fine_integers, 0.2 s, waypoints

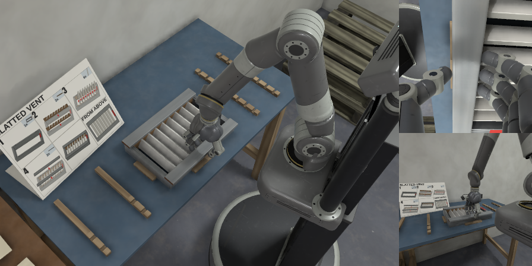R 395 52 64, 2 -1 -100, 97 -25 2, 43, tips 0 -34 175, 30 32 178, 0 32 178, -30 32 178. Camera 76 880 1392, 22 -54 -81, -89 -46 6
39455,5209,6371,24659,19165,243,4252,0,-3368,17521,3034,3225,17754,0,3214,17753,-3034,3202,17755

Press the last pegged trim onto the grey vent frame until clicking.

39459,5216,7161,24665,19176,230,6450,0,-4768,17520,3034,4525,17755,0,4514,17754,-3034,4502,17755
